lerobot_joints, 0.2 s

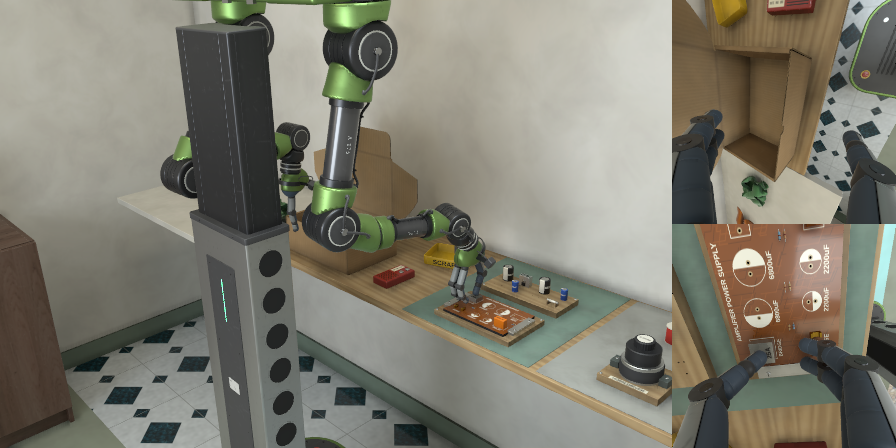R joints 9 -20 104 8 -44 168, 397 -260 874, 1 0 -100, -100 1 -1, 35, tips 0 -28 147, 12 25 147, -12 25 146. L joints 2 -39 141 0 -112 0, 263 229 1023, 49 3 -87, -87 -4 -50, 126, tips 0 75 145, 12 -74 147, -12 -74 147. Torso joints 794. Base. Camera -881 -1316 1721, 58 73 -36, 77 -64 -5
{"right_j1.pos": 8.9, "right_j2.pos": -19.6, "right_j3.pos": 103.7, "right_j4.pos": 7.6, "right_j5.pos": -43.9, "right_j6.pos": 168.3, "right_grip.pos": 28, "right_thumb_x.pos": 0.0, "right_thumb_y.pos": -27.7, "right_thumb_z.pos": 147.0, "right_index_x.pos": 11.5, "right_index_y.pos": 24.6, "right_index_z.pos": 146.7, "right_middle_x.pos": -11.5, "right_middle_y.pos": 24.9, "right_middle_z.pos": 146.5, "left_j1.pos": 2.4, "left_j2.pos": -39.5, "left_j3.pos": 140.7, "left_j4.pos": 0.0, "left_j5.pos": -111.5, "left_j6.pos": 0.4, "left_grip.pos": 100, "left_thumb_x.pos": 0.0, "left_thumb_y.pos": 75.2, "left_thumb_z.pos": 145.4, "left_index_x.pos": 11.5, "left_index_y.pos": -74.1, "left_index_z.pos": 146.5, "left_middle_x.pos": -11.5, "left_middle_y.pos": -74.1, "left_middle_z.pos": 146.5, "t1.pos": 793.5, "forward.pos": 0.0, "left.pos": 0.0, "turn_left.pos": 0.0}

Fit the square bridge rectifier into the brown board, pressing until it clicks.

{"right_j1.pos": 8.8, "right_j2.pos": -19.3, "right_j3.pos": 103.6, "right_j4.pos": 7.4, "right_j5.pos": -44.7, "right_j6.pos": 168.5, "right_grip.pos": 30, "right_thumb_x.pos": 0.0, "right_thumb_y.pos": -30.1, "right_thumb_z.pos": 147.7, "right_index_x.pos": 11.5, "right_index_y.pos": 24.7, "right_index_z.pos": 146.6, "right_middle_x.pos": -11.5, "right_middle_y.pos": 24.9, "right_middle_z.pos": 146.4, "left_j1.pos": 2.4, "left_j2.pos": -39.5, "left_j3.pos": 140.7, "left_j4.pos": 0.0, "left_j5.pos": -111.5, "left_j6.pos": 0.4, "left_grip.pos": 100, "left_thumb_x.pos": 0.0, "left_thumb_y.pos": 75.2, "left_thumb_z.pos": 145.4, "left_index_x.pos": 11.5, "left_index_y.pos": -74.1, "left_index_z.pos": 146.5, "left_middle_x.pos": -11.5, "left_middle_y.pos": -74.1, "left_middle_z.pos": 146.5, "t1.pos": 793.9, "forward.pos": 0.0, "left.pos": 0.0, "turn_left.pos": 0.0}
